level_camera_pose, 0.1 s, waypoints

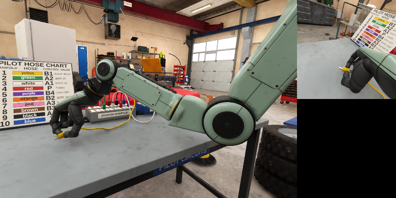R -266 216 447, -13 96 -24, -90 -2 43, 2, tips 22 41 128, 25 69 130, 8 55 74, -13 52 66. Camera 1100, 1 18 98, 100 -4 0
R434554362487596476410498543002t500500500i500500500m500500500r500500500

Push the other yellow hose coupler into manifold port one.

R434544379498599512408494539000t503516492i503485491m500499501r500500501
